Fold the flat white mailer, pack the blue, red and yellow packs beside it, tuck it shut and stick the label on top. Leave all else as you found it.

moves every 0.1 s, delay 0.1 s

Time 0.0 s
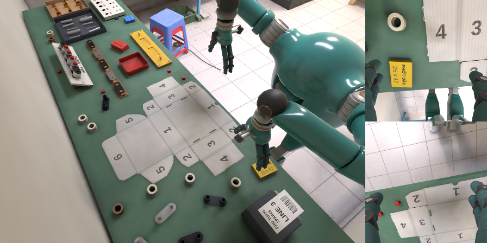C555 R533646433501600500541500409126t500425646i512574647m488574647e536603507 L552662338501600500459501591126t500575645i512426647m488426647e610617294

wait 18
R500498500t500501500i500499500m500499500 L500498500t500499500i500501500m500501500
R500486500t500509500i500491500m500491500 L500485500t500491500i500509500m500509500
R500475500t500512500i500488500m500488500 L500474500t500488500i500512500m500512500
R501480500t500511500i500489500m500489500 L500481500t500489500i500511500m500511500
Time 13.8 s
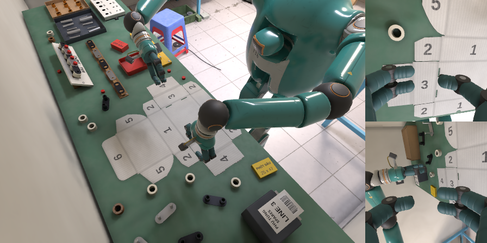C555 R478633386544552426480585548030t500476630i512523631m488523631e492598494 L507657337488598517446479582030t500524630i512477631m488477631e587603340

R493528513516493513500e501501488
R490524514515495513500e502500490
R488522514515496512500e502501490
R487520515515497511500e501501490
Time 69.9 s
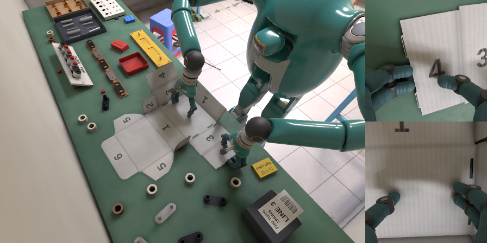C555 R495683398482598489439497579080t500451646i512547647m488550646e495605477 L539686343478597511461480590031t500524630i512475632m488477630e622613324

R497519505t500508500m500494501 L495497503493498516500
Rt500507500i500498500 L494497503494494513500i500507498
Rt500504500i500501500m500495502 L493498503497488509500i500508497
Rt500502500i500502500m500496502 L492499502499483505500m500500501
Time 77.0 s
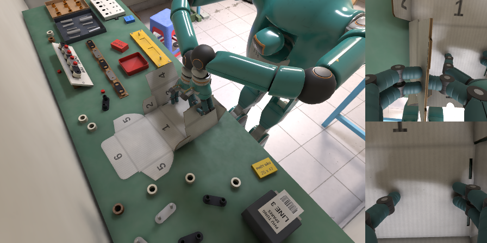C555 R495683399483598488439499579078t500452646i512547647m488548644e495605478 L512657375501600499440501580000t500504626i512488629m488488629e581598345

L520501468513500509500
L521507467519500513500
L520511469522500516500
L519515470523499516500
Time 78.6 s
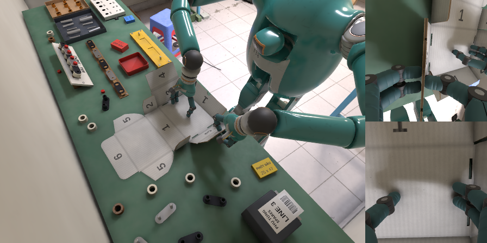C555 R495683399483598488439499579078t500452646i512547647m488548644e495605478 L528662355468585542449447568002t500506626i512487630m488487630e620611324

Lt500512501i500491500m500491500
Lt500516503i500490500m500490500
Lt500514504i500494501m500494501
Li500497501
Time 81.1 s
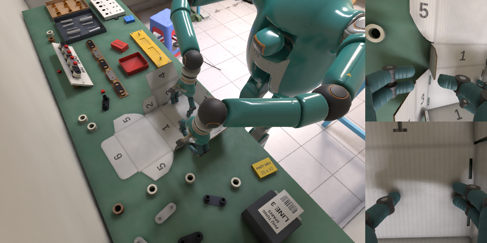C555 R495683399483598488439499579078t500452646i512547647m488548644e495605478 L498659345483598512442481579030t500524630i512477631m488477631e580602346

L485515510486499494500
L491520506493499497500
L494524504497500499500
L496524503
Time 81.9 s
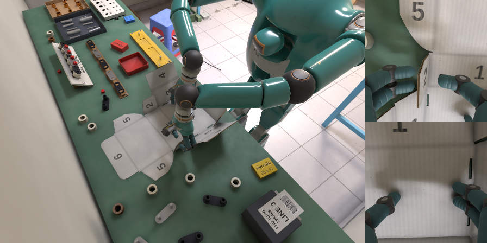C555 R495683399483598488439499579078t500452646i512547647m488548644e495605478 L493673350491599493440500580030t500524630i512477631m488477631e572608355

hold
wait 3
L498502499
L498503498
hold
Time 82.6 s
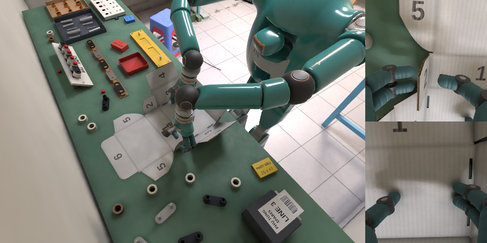C555 R495683399483598488439499579078t500452646i512547647m488548644e495605478 L493674350490599493440500580030t500524630i512477631m488477631e572608355

L498502499
hold
hold
L497502501499500499500t500495500i500505500m500505500
L497503502498499498500
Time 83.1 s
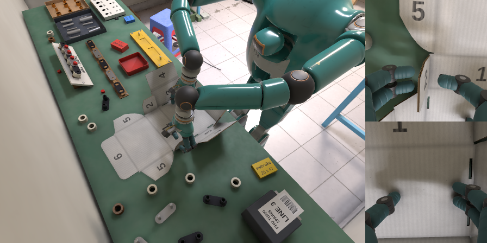C555 R495683399483598488439499579078t500452645i512547647m488548644e495605478 L493674350491599492440501580029t500523630i512478631m488477631e571608356

L496504502497499498500t500495500i500505500m500505500
L496504502497500498500t500497500i500505500m500505500
L496503502498500498500t500498500i500505500m500505500
L496503502498500498500t500498500i500505500m500505500
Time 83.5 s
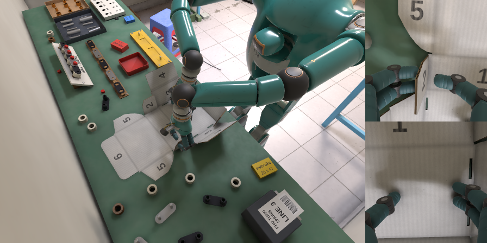C555 R495683399483598488439499579078t500452646i512547647m488548644e495605478 L492675351494599488440505580017t500518630i512484631m488484631e569608360

L497503502497500497500t500497500i500505500m500505500
L497503503497499497500t500496500i500505500m500505500
L496504502498499498500t500496500i500505500m500505500
L496504502498500498500t500496500i500505500m500505500
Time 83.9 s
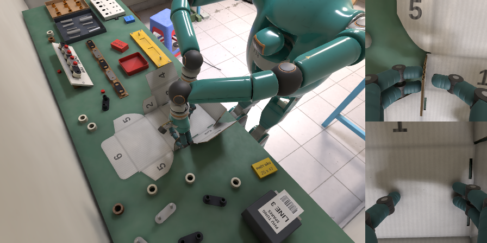C555 R495683399483598488439499579078t500452645i512547647m488548644e495605478 L491675352497599485439510579008t500515630i512490631m488489631e566609365

Lt500496500i500505500m500506500
L498501501499500500500t500495500i500505500m500505500
L501498501499500502500t500495499
L505495504498500503500t500497497i500503498m500503498
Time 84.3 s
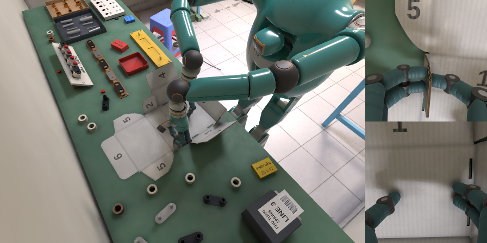C555 R495683399483598488439499579078t500452646i512547647m488548644e495605478 L491675353497598482439512579000t500511631i512494632m488493632e566608364

L509494507497500505500t500491492i500508494m500509493
L511493510495500506500t500485487i500513490m500514489
L513494512495500507500t500483487i500514490m500514490
L513496514496500507500t500483487i500515491m500515490
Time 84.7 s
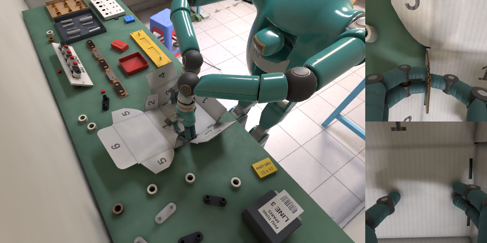C555 R495683399483598488439499579078t500452645i512547647m488548644e495605478 L496672355488596475438513577000t500510629i512495630m488495630e574604353

L514498515495501507500
L515501516495501508500
L515504517495501508500
L515507517495501508500
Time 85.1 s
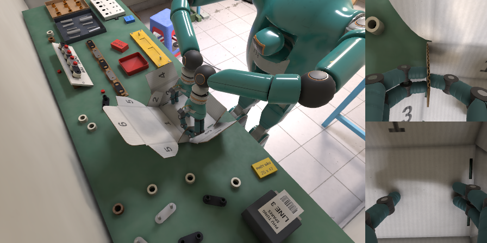C555 R495683399483598488439499579078t500452645i512547647m488548644e495605478 L502671360476591465436512576000t500510630i512494629m488496631e580601346

L513510517495501507500
L512512516496502506500
L510513513496502505500
L509514512497502504500
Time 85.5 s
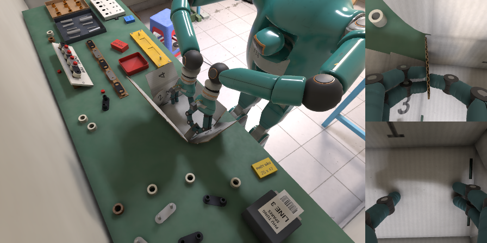C555 R495683399483598488439499579078t500452645i512547647m488548644e495605478 L508674364465584458434510575000t500510630i512494630m488496631e582602344

L507515511498502502500
L506514509499501501500
L503510507
hold
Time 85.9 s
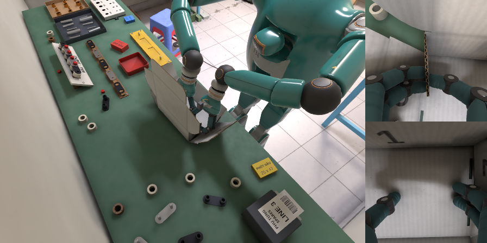C555 R495683399483598488439499579078t500452645i512547647m488548644e495605478 L511677366462581455434509574000t500510630i512493630m488496631e582604344

hold
L498505504
L498505503
L498506502
L498506501
L498506500
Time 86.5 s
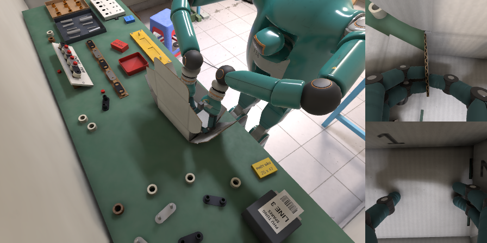C555 R495683399483598488439499579078t500452645i512547647m488548644e495605478 L511678366461581456434509574000t500510630i512493630m488496631e582604343

hold
hold
R500512504
R502503505t500496501i500504501m500503503 L497507501
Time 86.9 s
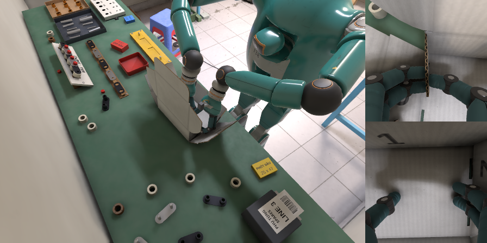C555 R495683399483598488439499579078t500452646i512547647m488547645e494605478 L511678366461581456434509575000t500510630i512493630m488496631e583604343

R506487507499500498500t500489500i500511500m500511502
R508469509498501499500t500486500i500515500m500515501 L498505500i500515492
R507455510496504500500t500488499m500512500
R507455514494509499500
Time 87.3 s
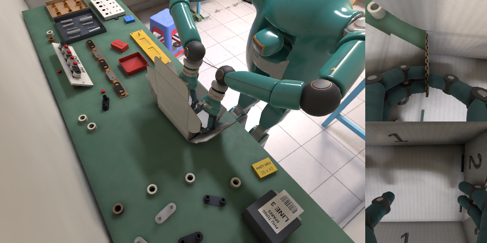C555 R497670403483598486440501580104t500439646i512560647m488560647e493598484 L510678366461581456434509575000t500510629i512494630m488496631e582604343

R506458519490515499500
R504462523487521499500 L499507501
R501469526486524496500 L499508501
R498477529486524493500e502489547
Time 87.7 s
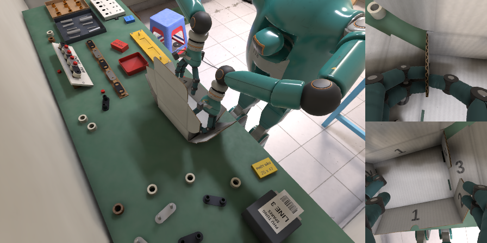C555 R499652412479594474466518592109t500436645i512562647m488563647e492590500 L510678366461581456434509575000t500510629i512494630m488496631e583604343

R492491532487523489500 L499508500
R487502534487523486500 L499508500
R483509535488522484500
R482510536488522482500
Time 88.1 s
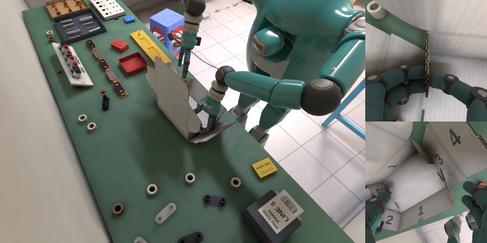C555 R494651427485591462505539592109t500436645i512562647m488563647e495590524 L510678366461581456434509575000t500510629i512494630m488496631e583604343

R482511536488522482500
R483511536488522483500
R483511536488521483500 Li500514493m500515488
R483512535488521483500
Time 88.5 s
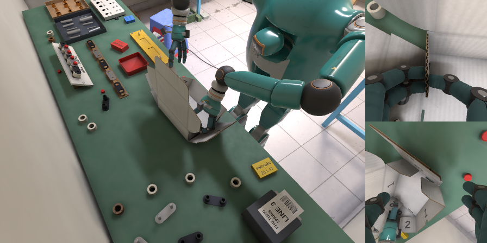C555 R487654442494585448545549575109t500436645i512562647m488563647e505590545 L510678366461581456434509575000t500510629i512494630m488496631e583604343

R485516531489519485500
R488521526491516487500
R492530517494511491500
R495535508497505496500
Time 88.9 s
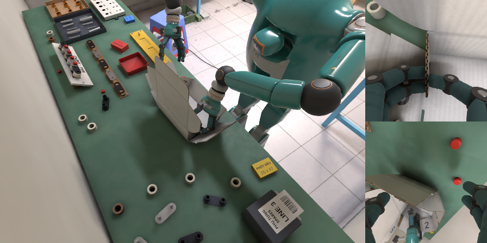C555 R482663453495578438570547554109t500436645i512562647m488563647e512590554 L510678366461581456434509575000t500510629i512494630m488496631e583604343

R498531503 L499508500500501498500
R499521501
R500511500 L499507500
hold
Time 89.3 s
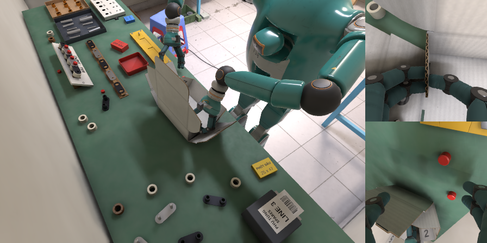C555 R482672454495578437571547553109t500436645i512562647m488563647e511594553 L510678366461581456435509575000t500510629i512494630m488495631e583604343

L499506500
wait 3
R499500499
R498499499
R498499499
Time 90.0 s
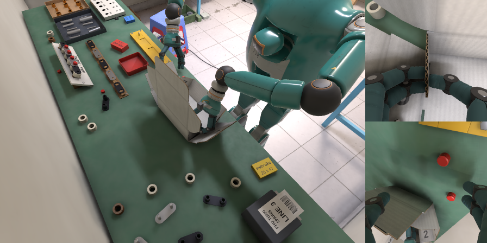C555 R482672454495578438571547553109t500436645i512562647m488563647e510594553 L510678366461581456435509575000t500510629i512494630m488495631e583604343

hold
hold
hold
R511497485499501500500e495498493
R522494471499502500500
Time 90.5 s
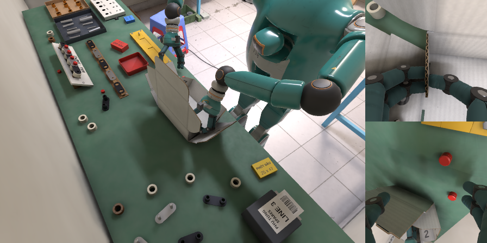C555 R482672453495578438571547552109t500436645i512562647m488563647e510593552 L510678366461581456435509575000t500510629i512494630m488495631e583604343

R525492465499502500500
R525493466499502500500
R525492466499502501500 L499507500
R523492468499502501500
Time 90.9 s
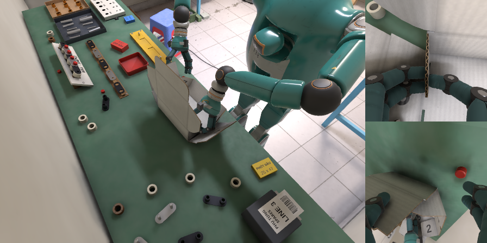C555 R493668439493577437572548550109t500436645i512562647m488563647e504597545 L510678366461581456435509575000t500510629i512494630m488495631e583604343

R520494468 L499506500
R515499470e486512474
R504501471500498500500
R495501472500496500500 L499507502i500518491
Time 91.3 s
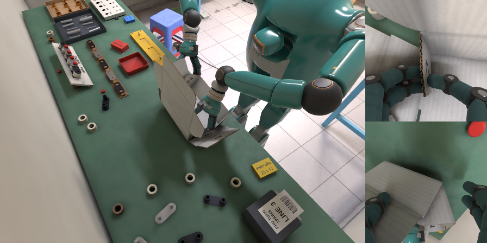C555 R500666427490576436573549548109t500436645i512562647m488563647e499602535 L510677365461581456434509575000t500510629i512491632m488495631e583604343

R497503480501496500500t500500501 Li500520489
R502504488 L500507506t500483487i500522488m500514490
Rt500503502
R502502495t500505502
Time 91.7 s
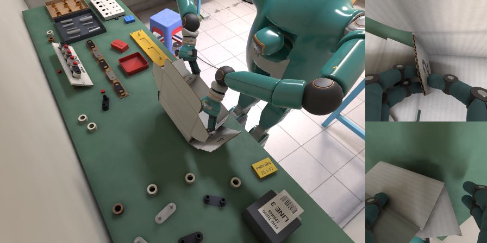C555 R498666421490576435573550547114t500431644i512562647m488563647e497604532 L510677364462581455433509574000t500509629i512488633m488495631e583604343

Rt500507502 L499506507
R502501495501496500500t500512501i500493500m500493500 L499505506
R502501495500496501500t500515501i500489500m500489500
R501502495500497502500i500489500m500489500
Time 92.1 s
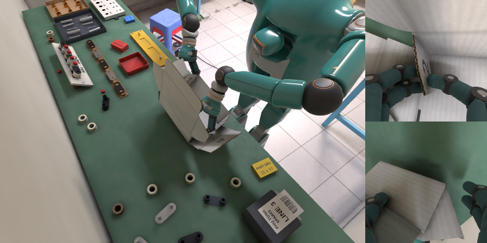C555 R498666421490575435572550547107t500436645i512559647m488560647e497604532 L510677364462581456433509574000t500509629i512488633m488495631e583604343

R501503494500497502500t500510501i500496500m500496500
R501503494500497502500t500509501i500496500m500496500
R501503494500497502500t500509501i500497500m500501500
R500503493500497501500i500492500m500492500
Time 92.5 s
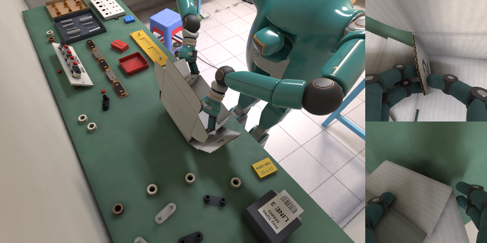C555 R497666420487573433570555546093t500442645i512551647m488553647e497605532 L510677364462581455433509574000t500509629i512488633m488495631e583604343

R500502493500497501500t500521501i500483500m500481500
R501503493502495501500t500533498i500475498m500471498
R503506491506491499500t500530498i500480498m500474498
R505509488509488496500t500528496i500484497m500474497
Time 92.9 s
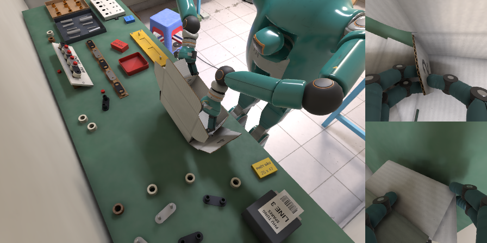C555 R496666419487572432569556547074t500451646i512536647m488548647e497605531 L510677364462581455433509574001t500509630i512488633m488495631e583604343

R507511487511487495500t500518498i500495499m500480498 L499506507
R507509488510488495500t500509499i500503495m500483494
Rt500498501i500508496m500489495 Li500525484
R505503491504495499500t500493501i500509496m500496495
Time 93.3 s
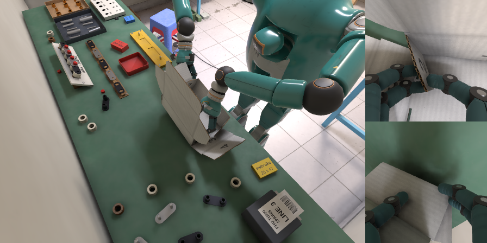C555 R497669418500580440566546560049t500466644i512527643m488538644e495603526 L510677363462581454433510573002t500509630i512484636m488495631e583603343

Rt500494502i500506497m500497496
Rt500493501i500503497m500498496 L499505510
R503502492503497499500t500492501i500502497
R502499492512496495500t500490502i500504501m500503501
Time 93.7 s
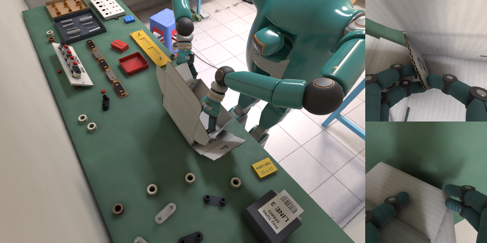C555 R497669418500580440565546561051t500466644i512534638m488535639e495603526 L510677363463581455433510573002t500508630i512484636m488495631e583603343

R501495493523494491500t500487502i500510506m500509506
R501491494529492488500t500485502i500514508m500513507
R501491496530491488500t500487501i500510506m500511506
R497492498529477497500t500488500i500507503m500507503
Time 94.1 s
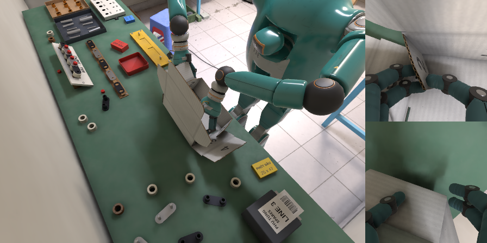C555 R497666419514593466565517574072t500456645i512546645m488545645e492598510 L511676363463581455433510573002t500508629i512483636m488494631e584603343

R490494499526459509500t500489500e499486439
R487498499516450519500t500490500e501485458 L498506512
R486501498503450524500t500487499 L498505511
R492505498499465518500t500488499
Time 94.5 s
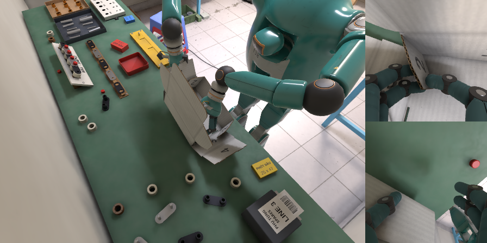C555 R491664421505600496515503599081t500452646i512550646m488550647e492593499 L511676363463581455433510573003t500508629i512482636m488494631e583603342

Rt500489499 L497505510
R502501495503495503500t500489499
L498505508
R503502495502498501500t500495499i500497500m500497500
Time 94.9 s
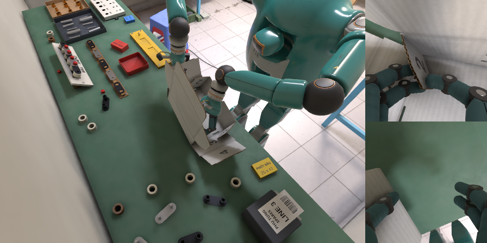C555 R489665422494600494494506600083t500450646i512550646m488550647e492593499 L511676364463581455433510574003t500508629i512482636m488494631e583603342

R500504494498494503500t500502499i500494500m500495500
R498506493494490507500t500503499m500495500
R496507493491488509500t500502500i500494498m500495499
R495507493489488509500i500495496m500495497
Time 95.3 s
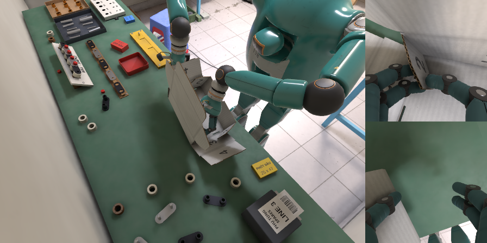C555 R488666420489598485485513598072t500457645i512545646m488546647e492594504 L511676364463582456433509574002t500508629i512483636m488494631e583603343

R495506492489489507500t500498499i500494493m500495495
R496505491488489506500t500500493i500495493m500495493 L498504505
R496505491487489505500i500496493m500496493 L498504505
R496505492487489505500t500497493i500496493m500496493 L498505505
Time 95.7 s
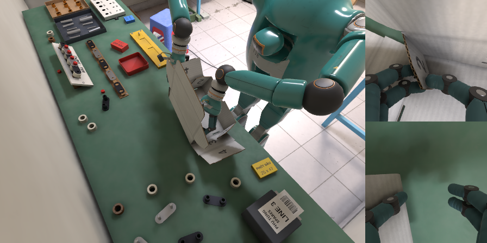C555 R485668417483592465468528590056t500465642i512537639m488539640e492597512 L511676365462582456434509574002t500508629i512483636m488494631e583603343

R496506491487490504500t500498494i500496493m500496493
R496507490487491503500i500495495m500495493
R496508489487491502500i500495497m500495495 L498506504
R496508487488491502500t500495498i500495499m500495498
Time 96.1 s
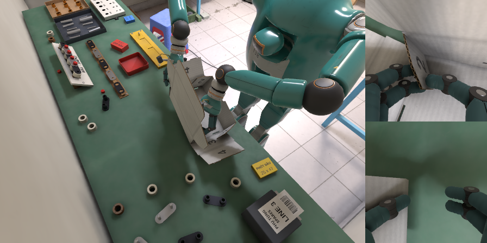C555 R483671414484583446454543578044t500471632i512532631m488533632e493602519 L510676365462582456434509574002t500508629i512483636m488494631e583603343

R496511483497487508500t500495498i500495500m500495500
R497515480510482517500t500495499i500495500m500495500e494501469
R500516481518489516500t500497502i500495500m500495500e493496456
R503515485522502509500t500503504i500495500m500495500
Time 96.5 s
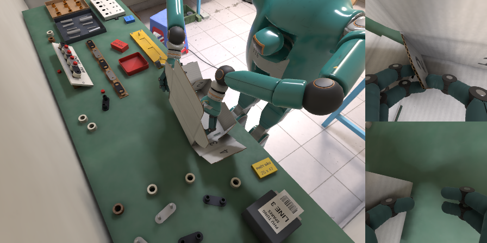C555 R480676411484581444434533567031t500478625i512526631m488527631e492603513 L511677363463581454433510573003t500508630i512482636m488494632e583604343

R503515489522509506500t500500504i500495500m500495500 L497504512
R503518492522510506500i500495500m500495500
R503519491521509506500t500501500i500495500m500495500 L497505515
R504517489519508506500t500501500i500495500m500495500
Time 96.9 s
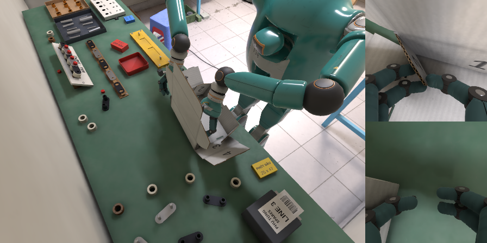C555 R480682411474590466437511577023t500481629i512520631m488521631e491603500 L511677362464581453432511572004t500508630i512479637m488494632e583604342

R504512489515507505500t500501500i500495500m500495500
R505508490t500501501i500495500m500495500 L496504517
R502508494510505502500t500502500i500495500m500495500 Lt500487488i500530482m500515490
R498501500504502501500t500503500i500495500m500495500 L498501499t500491494i500512493m500511494
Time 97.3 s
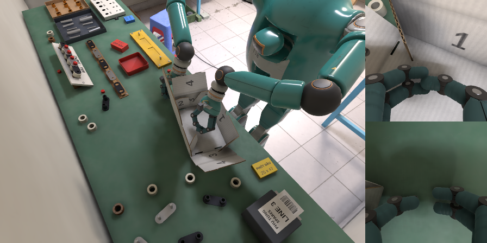C555 R481686409469592477441500580015t500483630i512515631m488516631e491604492 L510678366463582456434510575000t500502624i512499628m488499628e582604343

R499500503500500498500t500504500i500495500m500495500 L500502500
R499501503498499497500t500504500i500495500m500495500 L501504500t500490493
R498501503497498497500t500504500i500495500m500495500 L500505500t500493496i500508495m500507495
R499501502496498496500t500504500i500495500m500495500 Lt500493497i500507496m500506496
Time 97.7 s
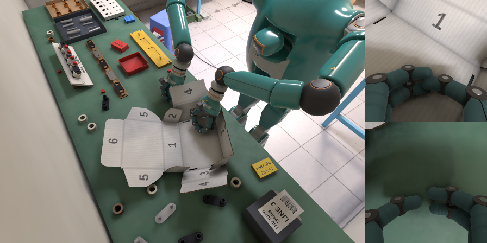C555 R480685409472593475440503580006t500487630i512509631m488510631e491604495 L510679366462582456435510575000t500502625i512499629m488500628e582605343

R500501502495497496500t500504500i500496500m500495500 L500504500t500494497
R499500502495498496500t500504500 L500504500t500497498i500504497m500503498
Rt500505500 L500504500t500501500i500501498m500500499
R499500500499499499500t500501499i500498499m500499499 L500503500t500502501i500499499m500499500
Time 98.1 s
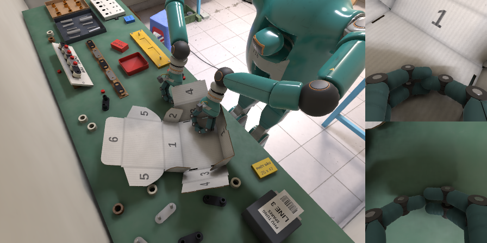C555 R480685410478592468438512578000t500491630i512505631m488505631e491605499 L510680366462582456435510575000t500503626i512499629m488499629e582606344

Rt500506496i500494497m500494497 L500503500t500503502i500498500m500498501
R500501501500500500500t500511491i500490493m500489493 L500504500t500504502i500498501m500498501
Rt500516487i500486490m500486490 Lm500498501
Rt500512492i500491494m500490494 L500503500
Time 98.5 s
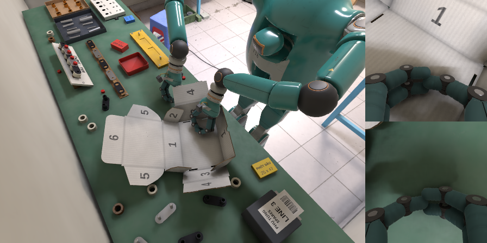C555 R480685410478592468437512577000t500496627i512501629m488501629e491605500 L510681366462582456435510575000t500505627i512497630m488497629e582606344

Rt500506497i500495498m500495498 L500503499t500501501
Rt500501500i500499500m500499500 L501504500t500499500i500501499m500501499
R501501500t500498501i500502501m500502501 L501503500t500492496i500507496m500507496
Rt500496501i500504501m500504501 L500503500t500486490i500512492m500512492
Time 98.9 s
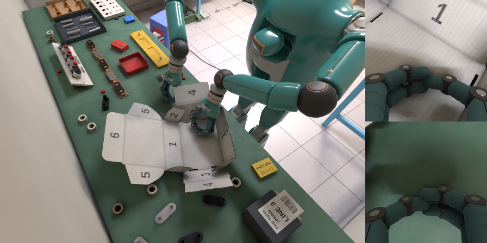C555 R480685410478592468438512577000t500496628i512501629m488501629e491605500 L510682366462582456435510575000t500506627i512497630m488496630e582607344

Rt500498501i500503501m500503501 Lt500488492i500510493
Ri500501500m500501500 Lt500494496i500506496m500506497
Lt500499499i500502499m500501499
Rt500502499i500499499m500499499 Lt500502502i500499501m500498501
